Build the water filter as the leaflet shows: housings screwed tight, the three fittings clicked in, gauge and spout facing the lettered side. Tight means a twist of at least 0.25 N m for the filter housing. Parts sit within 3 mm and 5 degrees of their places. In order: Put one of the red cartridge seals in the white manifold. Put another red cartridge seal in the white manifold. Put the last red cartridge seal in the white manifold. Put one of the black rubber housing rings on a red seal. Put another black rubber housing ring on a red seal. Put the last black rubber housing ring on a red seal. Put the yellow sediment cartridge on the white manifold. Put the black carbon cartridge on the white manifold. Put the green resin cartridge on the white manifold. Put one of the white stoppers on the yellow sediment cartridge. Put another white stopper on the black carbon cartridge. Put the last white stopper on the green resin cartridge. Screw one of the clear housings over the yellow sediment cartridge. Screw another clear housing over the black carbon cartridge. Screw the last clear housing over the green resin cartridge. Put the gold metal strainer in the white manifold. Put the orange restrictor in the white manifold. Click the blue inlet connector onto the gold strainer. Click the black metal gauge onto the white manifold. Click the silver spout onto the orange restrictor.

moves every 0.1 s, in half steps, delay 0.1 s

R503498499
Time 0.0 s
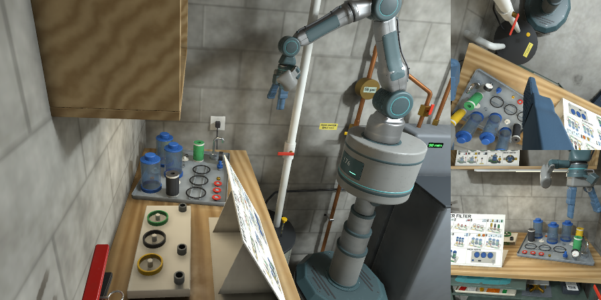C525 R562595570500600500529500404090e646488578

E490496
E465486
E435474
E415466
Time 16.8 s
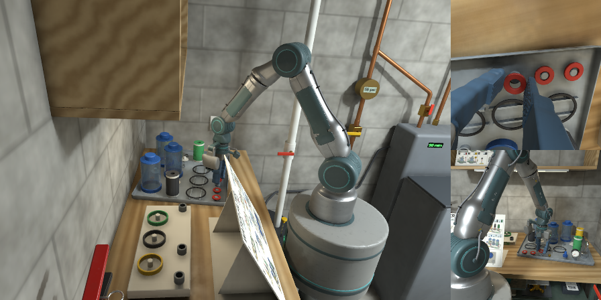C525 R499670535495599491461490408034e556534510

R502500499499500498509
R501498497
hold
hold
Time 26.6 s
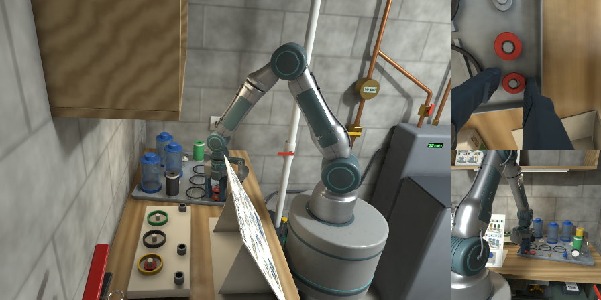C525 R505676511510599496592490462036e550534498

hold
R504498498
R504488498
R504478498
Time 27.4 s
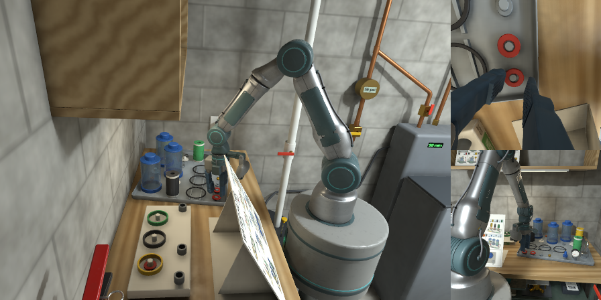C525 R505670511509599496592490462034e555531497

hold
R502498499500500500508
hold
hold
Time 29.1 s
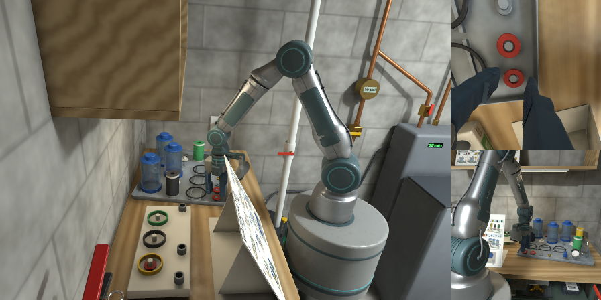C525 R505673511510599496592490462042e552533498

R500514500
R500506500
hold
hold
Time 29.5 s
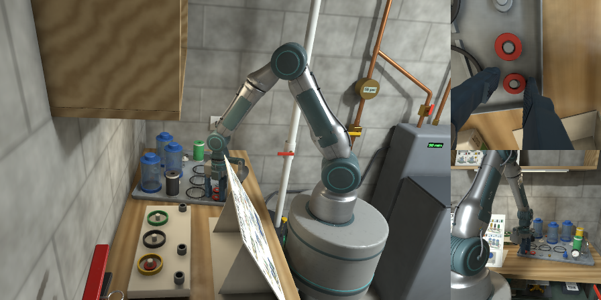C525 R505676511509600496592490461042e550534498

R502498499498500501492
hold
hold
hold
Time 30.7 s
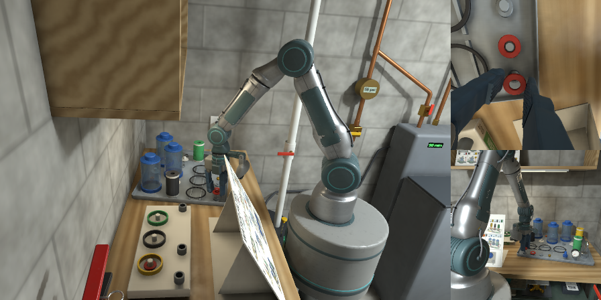C525 R505670511509600496592490461035e555531497

hold
R484488494497498497500
R462480488492496497500
R430486473487494495500
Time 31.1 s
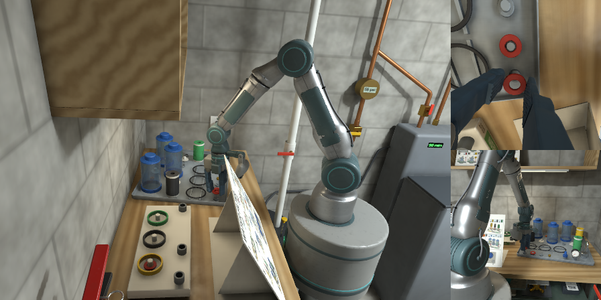C525 R502668510510599494592488462035e553532497

R411492456483492494500
R408488431486494497500
R423478409
R440472394501502504500
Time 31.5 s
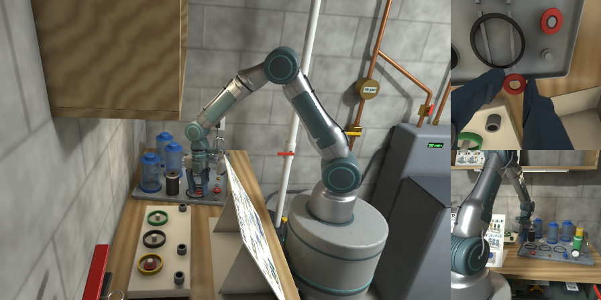C525 R483666499514598485593481468035e542539493

R449474389504502505500
R453482385507502506500
R455490384507504506500
R457496384507504506500
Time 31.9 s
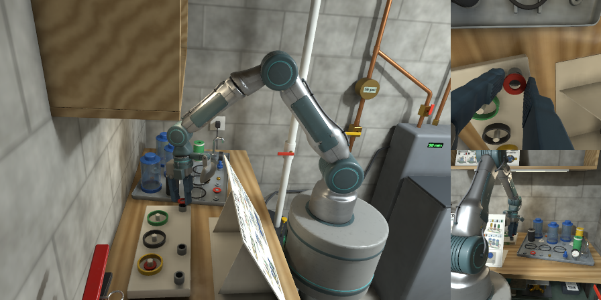C525 R472662474512599489593486466035e539540480

R458498385508504505500
R460502387508504505500
R463502392509504505500
R472502416507502506500
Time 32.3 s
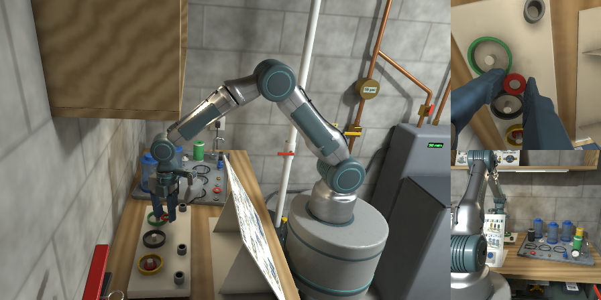C525 R462662449508600496592491462035e534547466

R481500443
R491498473501500502500
R499496492
R503496501499500503500
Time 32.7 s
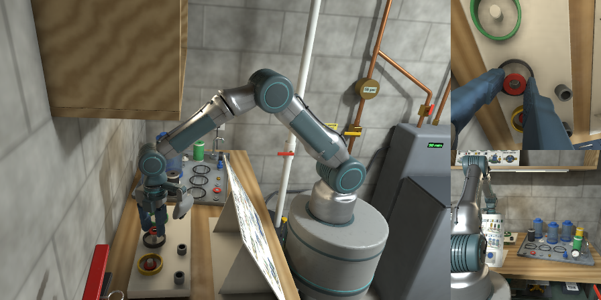C525 R458663439507600500592494461035e533550462

hold
hold
hold
hold
hold
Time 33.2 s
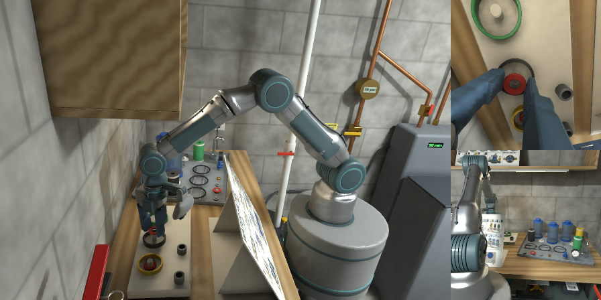C525 R458663439506600499592494461035e533549462

R503496503
hold
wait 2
R502508499499500498500
R502520499
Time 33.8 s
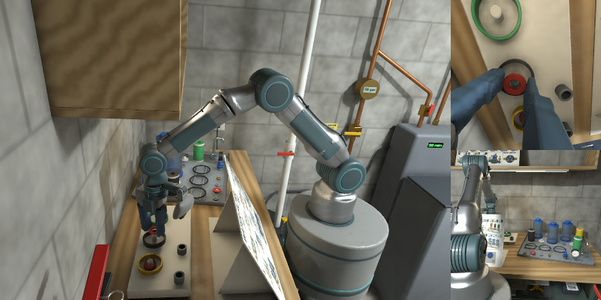C525 R458663439506600499592494461035e532550462

R500522500
R503516501
hold
R503500501498500501506
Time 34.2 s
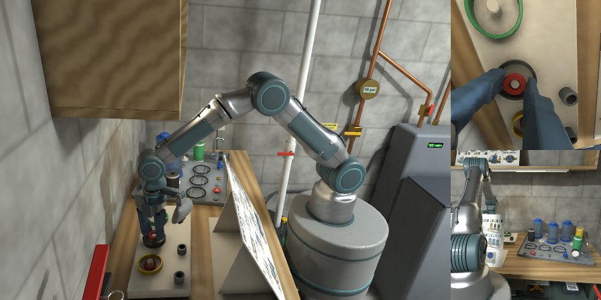C525 R458667439507600499592493461035e531552461

hold
hold
hold
hold
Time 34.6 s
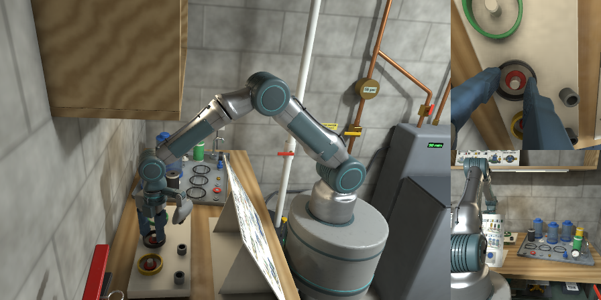C525 R458667439507600498592493461041e531552462

R504496500
R506496500
hold
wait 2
R507482512
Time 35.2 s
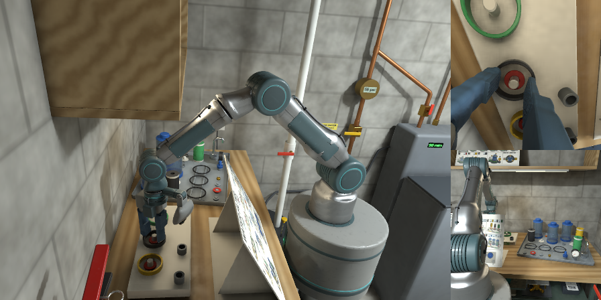C525 R459667438507600498592493461041e531551462

R512470530499500498500
R524472564498500496500
R537486593498500494500
R544492610497502493500
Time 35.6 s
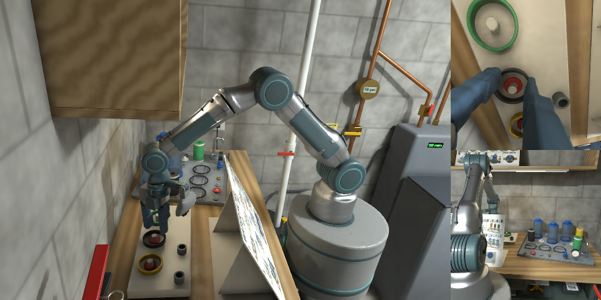C525 R462663448508600497592491461041e535546469

R543494614497502493500
R544496614497500493500
R546496613497500493500
R548494612498502494500
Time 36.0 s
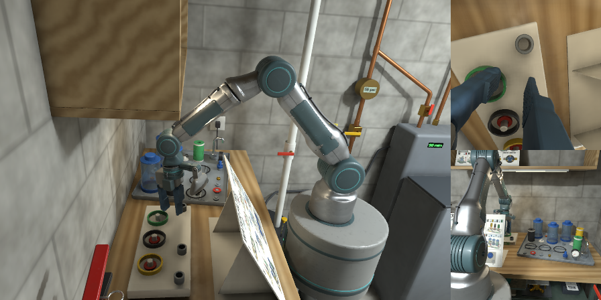C525 R471662472513599494591485461041e539541481

R550496611498500496500
R555498611499500498500
R562502608
R570506601503500501500
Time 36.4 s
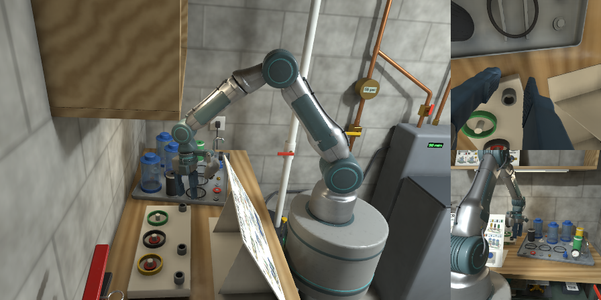C525 R482662497515598491590483461041e545537493

R575510596503498503500
R578514588507498506500
R578514580507498506500
R563510562506498504500
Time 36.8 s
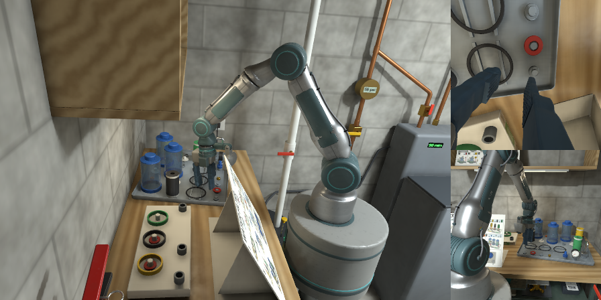C525 R498665517512599494591487461041e554532501

R542508543505500502500
R522504521503500501500
hold
hold
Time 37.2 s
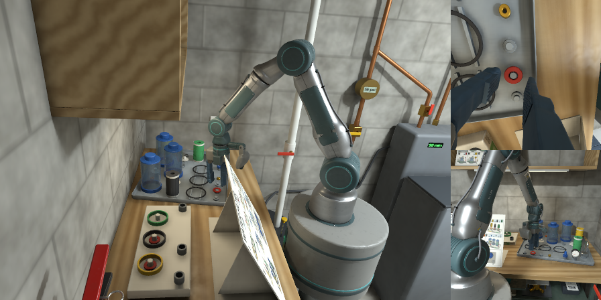C525 R506667525510599495592489461041e557531503

hold
hold
hold
R501500497
hold
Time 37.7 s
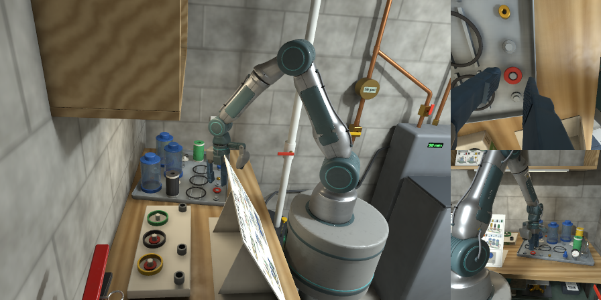C525 R506667525510599496592489461041e556531503

hold
hold
R499510498501500502500
R499524498
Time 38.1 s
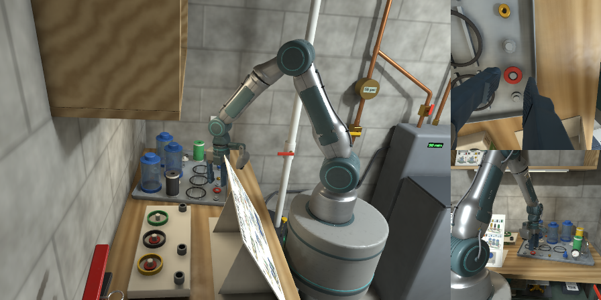C525 R505668524509599496592490461041e556532503

R499532498
R498532501
R498524501
R500516500
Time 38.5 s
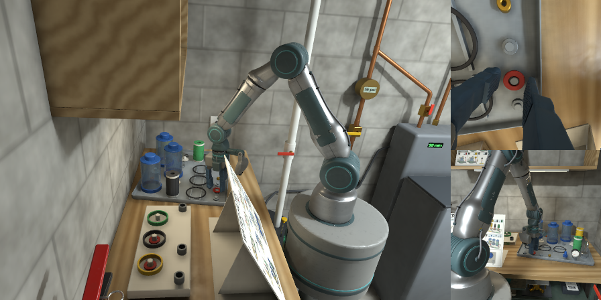C525 R505675524509599496592490461041e551535505

R500506500
hold
R502498499
R502498499502500499492
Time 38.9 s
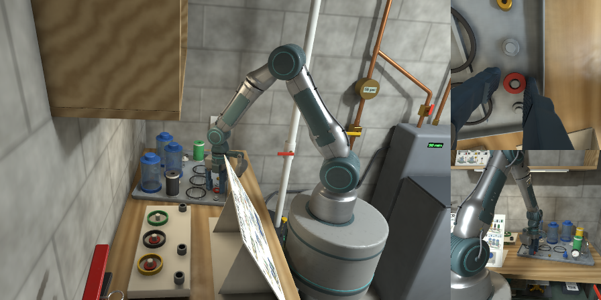C525 R504676524509599496592490461041e550536505

R502498499
hold
hold
R502496499
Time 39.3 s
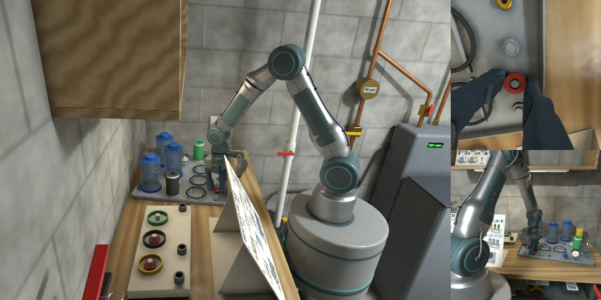C525 R504676524510599497592490461035e550536505

R502488499
R502476499
R502468499
R502466499
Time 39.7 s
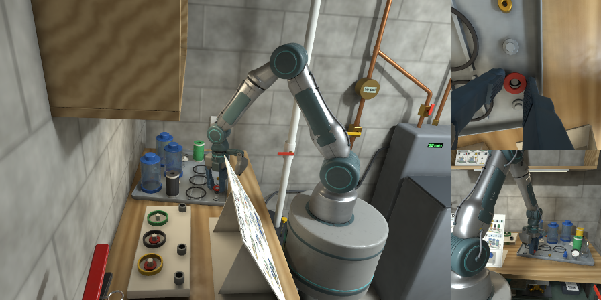C525 R504672524509599497592490461035e553534504

R502478499
hold
hold
hold
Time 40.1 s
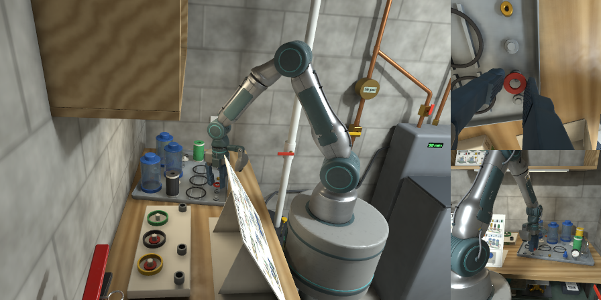C525 R504670524510599497592490461035e554533503

R490488487
R472478470
R448480444497500499500
R428488422497498497500
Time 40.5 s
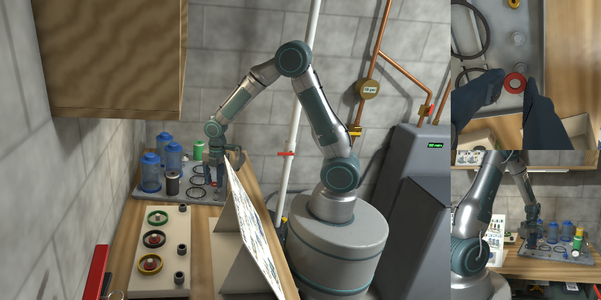C525 R498667518510599496592489461035e552533500

R417488411497498497500
R416484407496498500500
R420480405
R424482403499500503500
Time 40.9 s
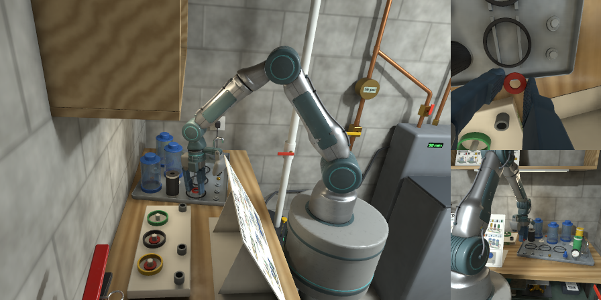C525 R480664498512599495592487463035e543538491

R425486401500500504500
R426492398502500506500
R429496399504500505500
R436500405504502505500
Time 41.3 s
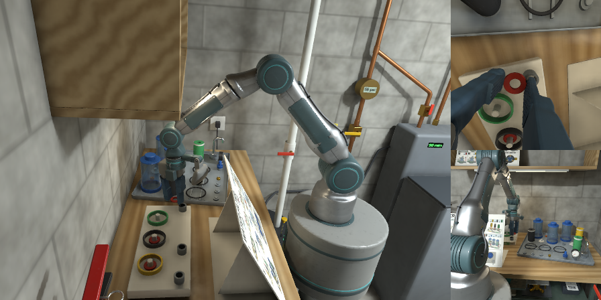C525 R464662476510599497592490462035e535544480

R450500425504502505500
R469500450
R486498476500500504500
hold
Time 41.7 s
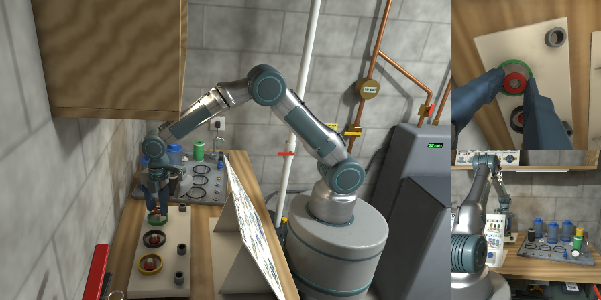C525 R455663464508600500592493461035e531549474

R501496502
hold
R503500501
R503508501497500499500
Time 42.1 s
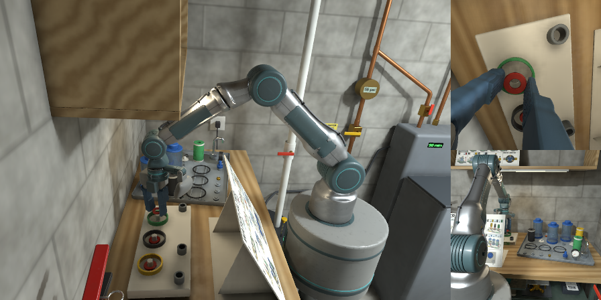C525 R455663464507600499592493461035e531549474

R502516504
R500518504
R501514502
R504506500
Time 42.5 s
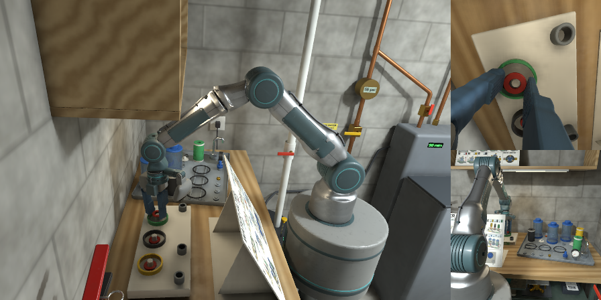C525 R455667464508600498592492462035e529551474

R504502500500500500506
R503502501
hold
hold
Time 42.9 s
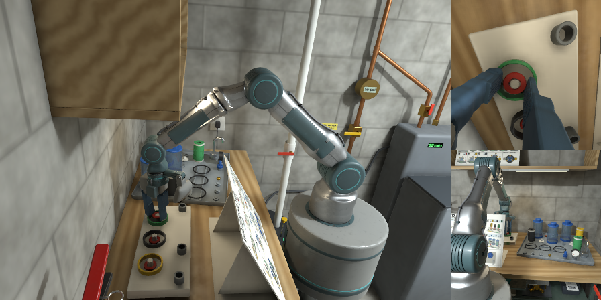C525 R455667464508600498592492462041e529551474

hold
R504496500
hold
R504496500
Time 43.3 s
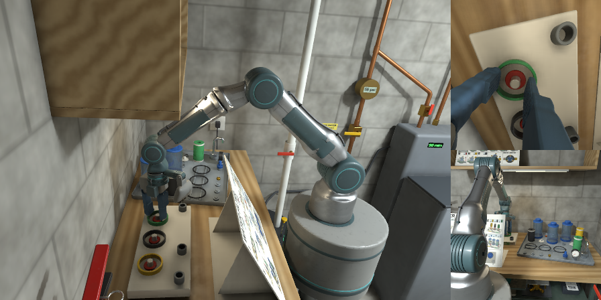C525 R455667464508600498592492462041e529551474

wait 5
R505496502
hold
hold
hold
